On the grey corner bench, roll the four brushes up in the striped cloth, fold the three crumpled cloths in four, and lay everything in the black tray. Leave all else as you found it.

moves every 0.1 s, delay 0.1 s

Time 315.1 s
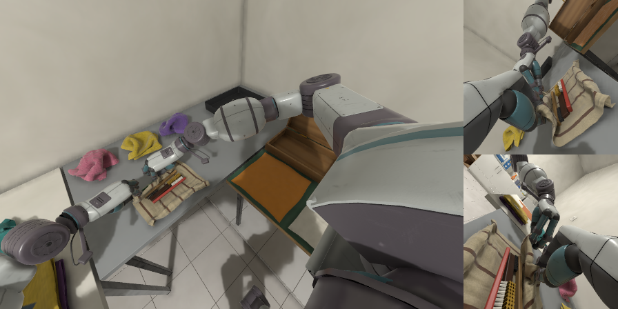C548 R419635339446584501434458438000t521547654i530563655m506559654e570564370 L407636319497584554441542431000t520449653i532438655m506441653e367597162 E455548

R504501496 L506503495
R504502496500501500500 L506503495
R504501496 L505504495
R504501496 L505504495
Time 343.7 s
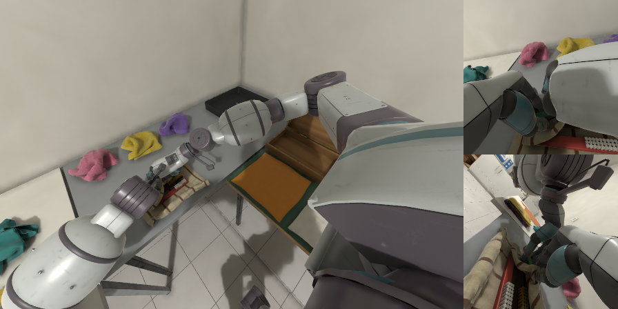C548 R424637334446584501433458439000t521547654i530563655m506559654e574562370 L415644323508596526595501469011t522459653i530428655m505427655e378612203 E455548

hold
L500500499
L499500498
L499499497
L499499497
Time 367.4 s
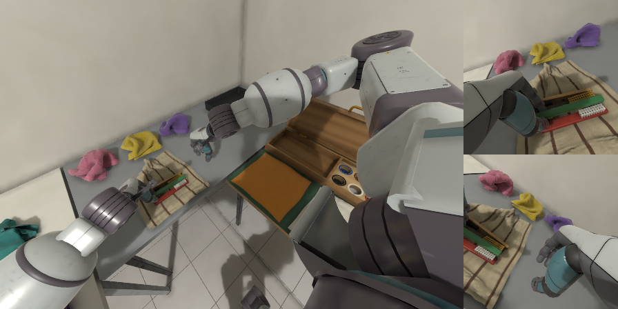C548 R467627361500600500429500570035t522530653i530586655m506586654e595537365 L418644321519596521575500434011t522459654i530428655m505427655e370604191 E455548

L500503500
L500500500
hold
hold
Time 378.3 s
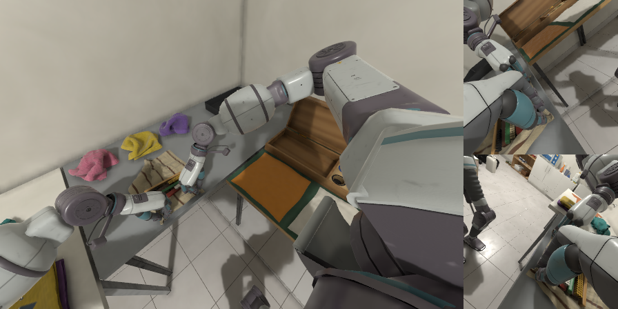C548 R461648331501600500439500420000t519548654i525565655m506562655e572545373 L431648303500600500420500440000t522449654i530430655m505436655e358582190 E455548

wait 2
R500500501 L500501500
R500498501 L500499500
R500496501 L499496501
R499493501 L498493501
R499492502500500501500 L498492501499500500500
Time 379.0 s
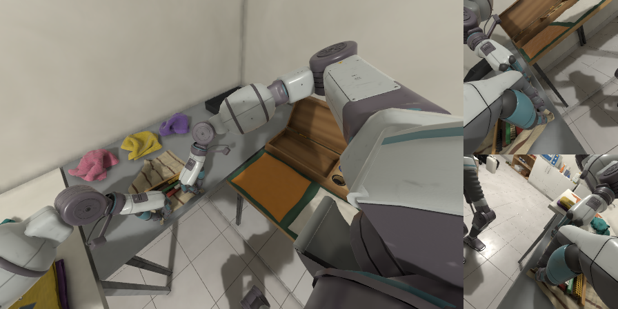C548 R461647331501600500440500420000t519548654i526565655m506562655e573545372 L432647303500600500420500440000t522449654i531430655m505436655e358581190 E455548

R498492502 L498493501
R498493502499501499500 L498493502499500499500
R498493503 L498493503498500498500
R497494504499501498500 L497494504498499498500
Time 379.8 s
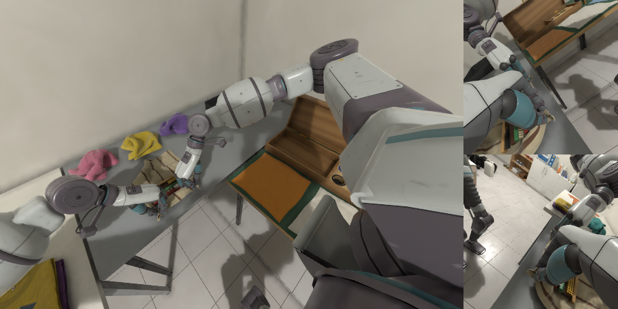C548 R458641334504600496438499422000t519548654i526565655m506562655e571543373 L429641305504600495421500439000t522449654i531430655m505436655e358579193 E455548

R497497504499501497500 L496496504497499498500
R497498503499501498500 L497497503
R498498503499501499500 L498498502499499499500
Re497495501 L498499501
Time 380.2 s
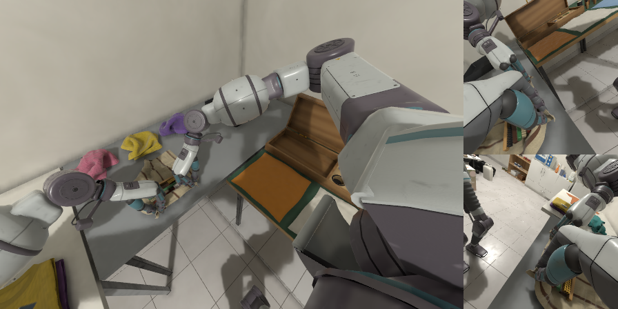C548 R457640335507600494437500422000t519548654i526565655m506562655e569543373 L428640307506599492421500438000t522449654i531430655m505436655e358579195 E455548

Le499497501
hold
hold
hold
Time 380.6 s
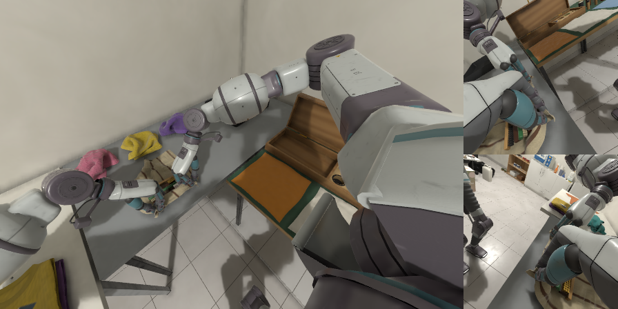C548 R457639335507600493436499423000t519548654i526565655m506563655e568541373 L427639307507599492422500438000t522449654i531430655m505436655e358578195 E455548

hold
hold
R500500500
hold
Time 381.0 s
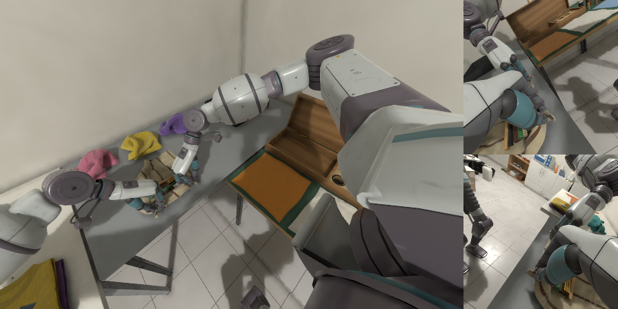C548 R457639335507599493436500423000t519548654i526565655m506563655e568541373 L427639307507599491422500438000t522449654i531430655m505436655e358578195 E455548

hold
hold
R498499502499500499500 L499500501499500500500
R497499503499501498500 L497499503498499499500
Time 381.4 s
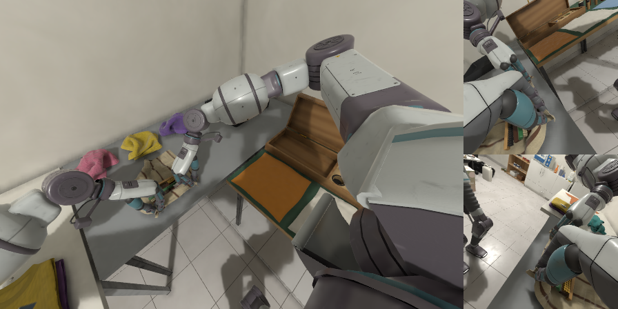C548 R457639335508599493436499423000t519548654i526565655m506563655e568541373 L427639307507599491422500438000t522449654i531430655m505436655e358578195 E455548

R495499505498501497500 L495498505497499498500
R494498506497501496500 L495498506496499497500
R493498507496502495500 L494498506496498497500
R493498506496502495500 L494498506496498497500
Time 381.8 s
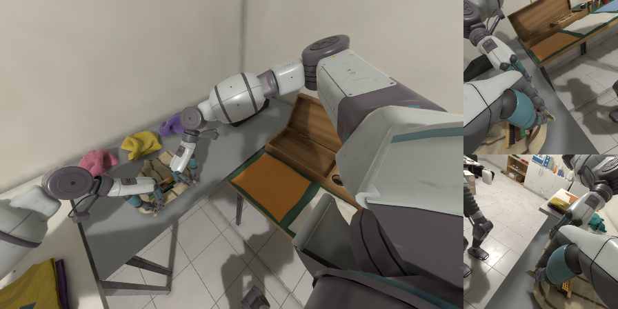C548 R455639337511599490436500424000t519548654i526565655m506562655e565541374 L426639309510599487423500437000t522449654i531430655m505436655e358578197 E455548

R493498506497501496500 L494498506496498497500
R493498506497501496500 L494499506496498497500
R494500506497502496500 L494499507496498497500
R494500506497502496500 L494500507496498496500
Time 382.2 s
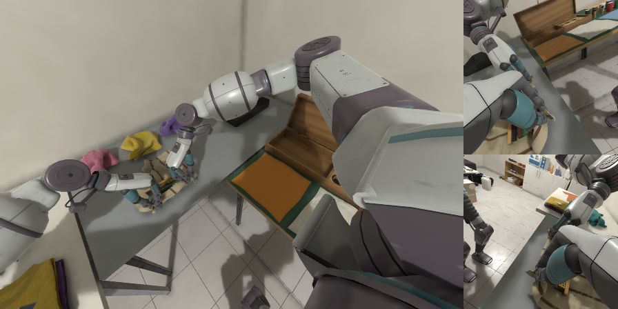C548 R452638340517597484434500425000t519548654i526565655m506562655e560542375 L424638311515597482425500434000t522449654i531430655m505436655e358578200 E455548

R494500507496502496500 L493500506496498496500
R493500507496502495500 L493501506496498496500
R493501506496501495500 L494501506496498496500
R494501506496501496500 L494501506496498496500
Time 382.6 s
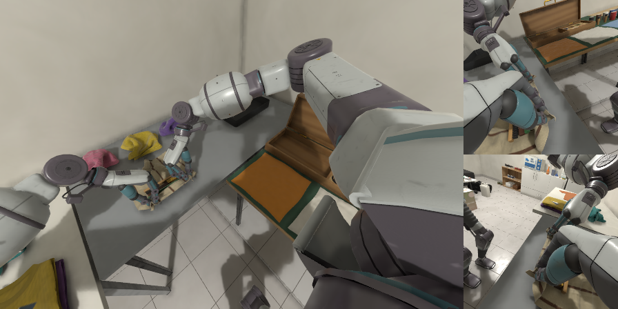C548 R449637342524594478432500427000t519548654i526565655m506562655e553544375 L421638314522595476426500432000t522449654i531430655m505436655e360580204 E455548

R495502506496502496500 L493501506495498496500
R494502507496502495500 L494501506495499496500
R494502507496502495500 L494502506496499496500
R494502506496501495500 L493502506496498496500e502499509
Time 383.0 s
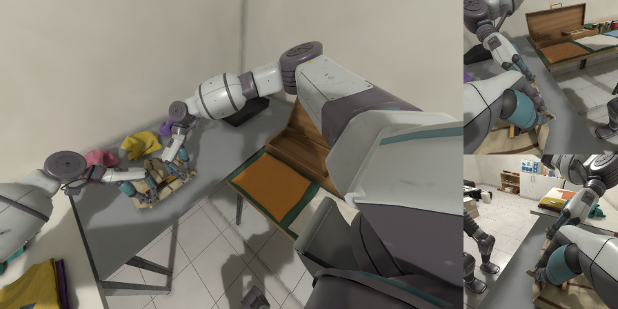C548 R447638344529592472430500429000t519548654i526565655m506563655e549546375 L419638316528592471428500431000t522449654i531430655m505436655e361581207 E455548

R494502506496501496500 L493502506495499496500
R494502506496501496500 L494502506495500496500
R495503506496500495500e482503500 L495504505495500496500
R495503506496500495500e483503499 L494503505496500496500
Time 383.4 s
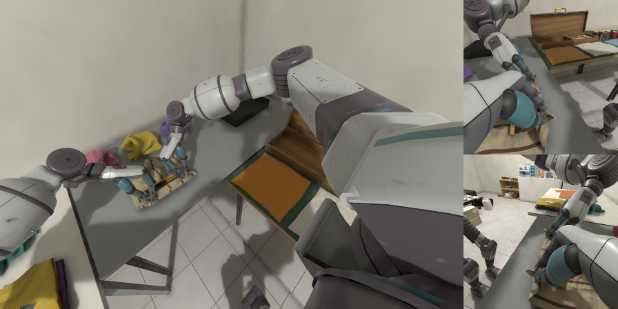C548 R445639347534588466429500430000t519548654i526565655m506563655e544548375 L417639319534587466429500430000t522449654i531430655m505436655e362582211 E455548

R495503505496500496500e485504499 L494503505496500497500
R496503504497500497500 L495502504497500497500
R498504503498500497500 L497504503497500498500
R498501503498500498500 L498501502498500499500
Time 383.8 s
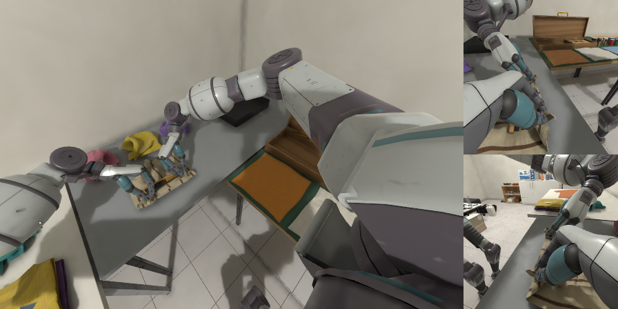C548 R443640348539583461429500430000t519548654i526565655m506563655e537550375 L415640320539583461429500430000t522449654i531430655m505436655e364583215 E455548

L499500501
hold
hold
hold
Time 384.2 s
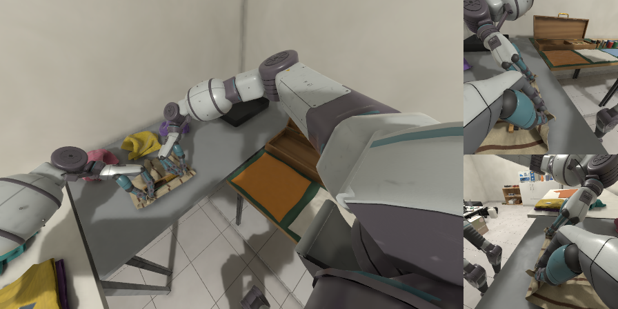C548 R443640349540582459429500430000t519548654i526565655m506563655e535550375 L414640321540582459429500430000t522449654i531430655m505436655e365583216 E455548

hold
R499501501500500499500 L499501501499499499500
R498501502499500498500 L498501502
R497501503498500498500 L497501503498500498500
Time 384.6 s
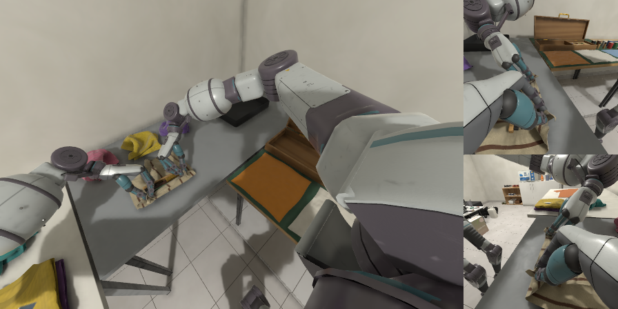C548 R442640349541581459429500430000t519548654i526565655m506563655e535551375 L414640321541582459429500429000t522449654i531430655m505436655e365583217 E455548

R496501504498500498500 L496501503497500498500
R496502504498500498500 L496502504497500497500
R497502504498500497500 L496502504498500497500
R496502504498500497500 L496502504498500498500
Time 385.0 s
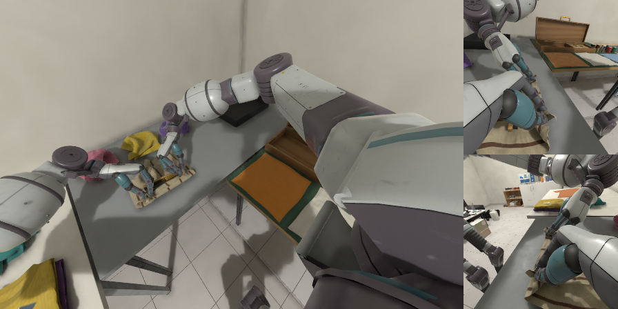C548 R441640351543579456429500430000t519547654i526565655m506563655e532552374 L413640323544578456429500429000t522449654i531430655m505436655e366584219 E455548

R496501504497500497500e490509498 L496502504497500498500
R496501504497500497500e493512497 L496502504497500498500
R497502505498500497500e494512497 L496502504497500498500
R496502504498500498500 L496502504497500498500
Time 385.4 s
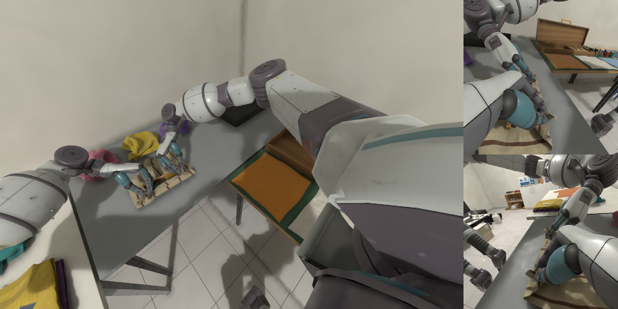C548 R439641352547575453429500430000t519547654i526565655m506563655e528556373 L411641324546575453429500429000t522449654i531430655m505436655e368585223 E455548

R496502503498500498500 L496503503497500497500
R497502503498500498500 L496502503498500497500
R497502503498500498500e493509498 L497501503498500498500
R500500500500500500500e500500500 L500500500500500500500
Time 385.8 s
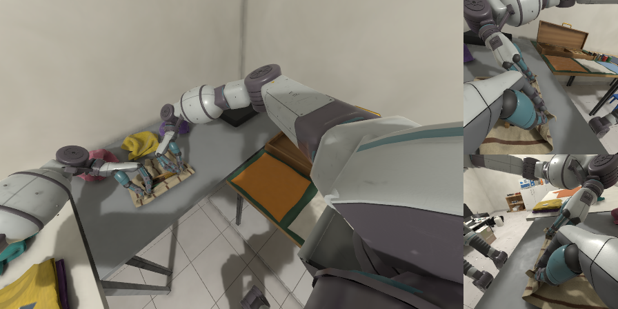C548 R438641354549572451429500430000t519547654i526565655m506562655e525559372 L410641326550572451429501429000t522449654i531430655m505436655e370586226 E455548

R501501499500500500500 L501500499500500501500
hold
L500501500
hold
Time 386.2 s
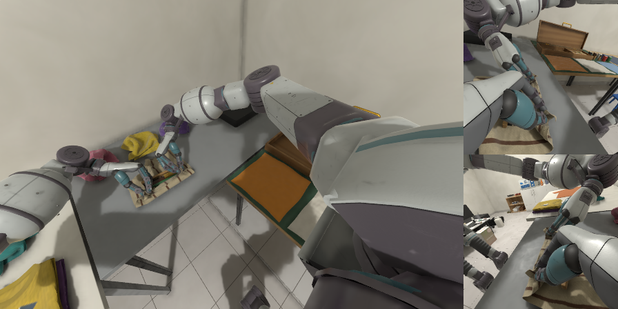C548 R438642354549572450429500430000t519547654i526565655m506562655e524560372 L410642326549572451429500429000t522449654i531430655m505436655e370586227 E455548

hold
Lt502475490
Rt504521493i503485495m501494497 Lt501482494i499511496m501507497
Rt504519494i504487495m500495497 Lt501485495i499509497m501506497
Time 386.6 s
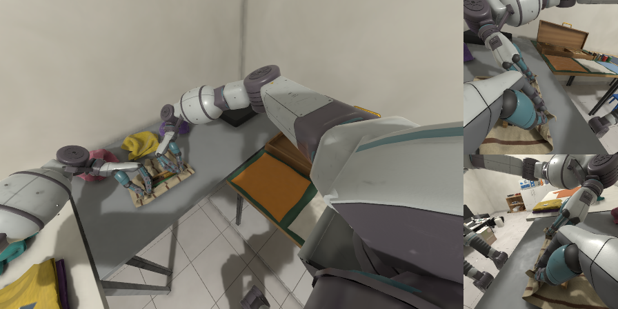C548 R438642354549572450429500430000t519547654i526565655m506562655e524560372 L410642326549572451429500429000t522449654i531430655m505436655e370586227 E455548

Ri503486495 Lt501484494i499510497
hold
Rt502520493 Lt501483494
Rt502521493m501495498 Li499510496m501507497
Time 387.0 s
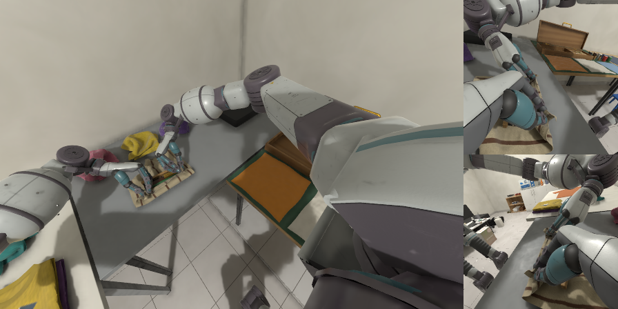C548 R438642354549572450429500430000t521547655i531563655m505562654e524559372 L410642326549572451429500429000t522449654i530431655m506436655e370586227 E455548

Rt502517495i498490497m501496499 Lt501482494i499511496
Lt501481493
Ri498489496m501496498 Lm500507496
Rt502517494 Lt501480493
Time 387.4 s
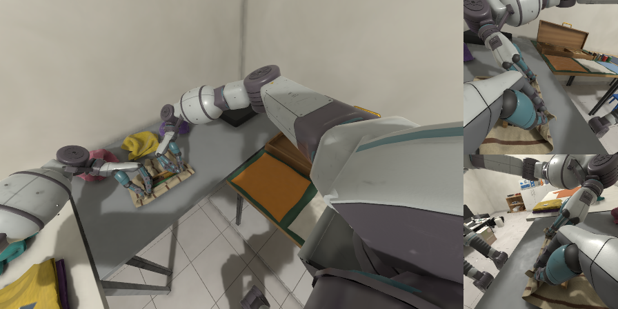C548 R438642354549572450429500430000t520548654i530565656m506562655e524559372 L410642326549572451429500429000t522449654i530430655m506436655e370586227 E455548

Ri499487495 Li499512495m500508496
Rt503518494m500495497 Lt502479492
Ri500487495
R501500500500500499500t502513496i500491497m500498498 L500501500499500499500t502485494i499509496m501504497
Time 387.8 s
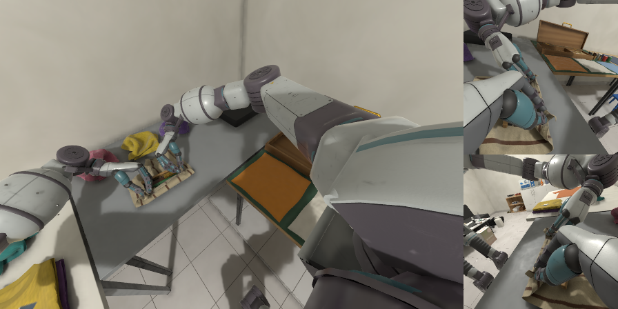C548 R438642354549572450429500430000t520548654i530565656m506563655e524559372 L410642326549572451429500429000t521449654i530430655m505436655e370586227 E455548

Rt502501498i500504500m500508500 Lt501500498i500499499m501494499
R500501500t501489499i499508498m500514500 Lt500514500i500490500m501486500
Rt501485500i499516499m500514500 Lt500518500i500488500m500485499
Rt500486500i500516499m500512500 Lt500516500m500488500
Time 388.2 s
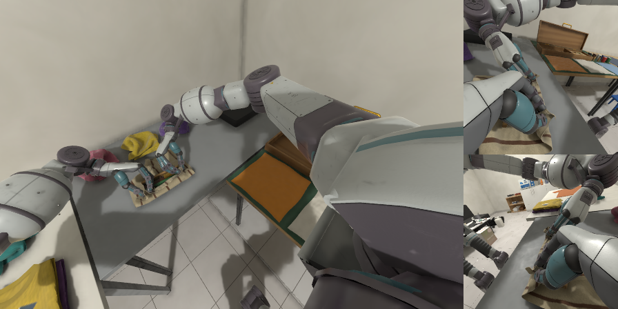C548 R438642354549571450429500430008t521543653i530570654m506573654e524559372 L410642326550571450429500429010t522456653i530424654m506426655e370586227 E455548

Rt500494500i500509500 Lt500507500
hold
hold
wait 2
R498496503501500501500 L497496502501499502500
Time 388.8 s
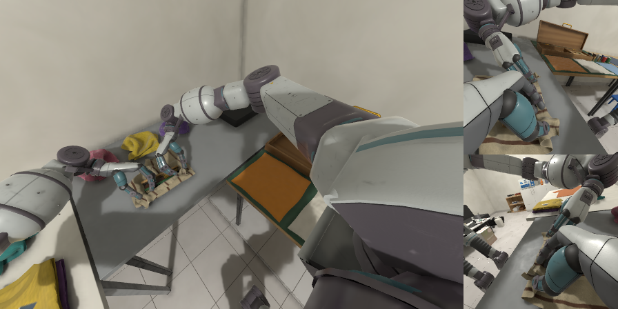C548 R438642353549571450429500430028t521533653i530582654m506582654e524560372 L410642326550571450429500429029t522467653i530418654m506418654e370586227 E455548

R496492506502500502500 L494491504502499503500
R494487509503501504500 L490486505504499504500
R494485511504502504500 L489485506505498505500
R496484511505504505500 L489484505505496505500
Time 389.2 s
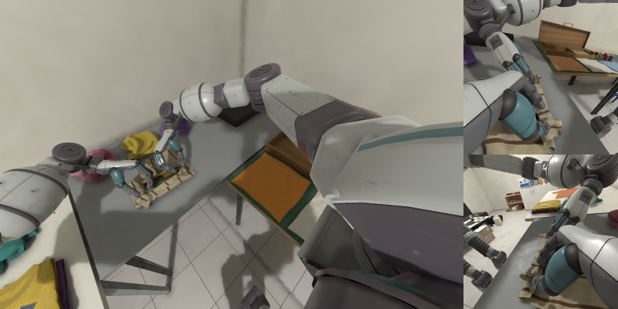C548 R436639356547574452428500430028t521533653i530582654m506582654e525558372 L407639327548574453430500429029t522467653i530418654m506418654e369584226 E455548

R498485509506505505500 L491485502505495506500
R501487508507508504500e524484505 L492487498505492507500
R502487508508511504500e530482505 L492486497505489508500
R505487509508513505500e535483505 L491487495504487508500
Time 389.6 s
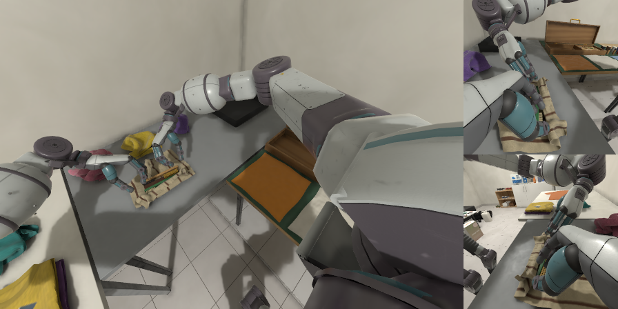C548 R435633360539581456423501436028t521533653i530582654m506582654e532552374 L403633329544582462436499423029t522467653i530417654m506418654e364580220 E455548

R506487509508513505500 L492487495504487508500e486485469
R507488509508513505500 L492489494504487508500e487485469
R507488509508513504500 L491488494505487508500e489485470
R508490509508513504500 L492490493505487508500e490487470
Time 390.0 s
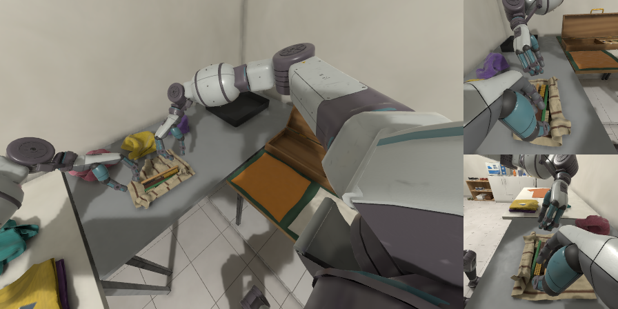C548 R437627365523589461411503454028t521533653i530582654m506582654e550544375 L399627327538589477454496411029t522467653i530417654m506418654e357572204 E455548

R506490508508513505500 L493491493505487508500
R507494507508513504500 L494493493504487508500
R507494507508513504500 L494493494504488507500
R507496505508513504500 L495496494504488507500
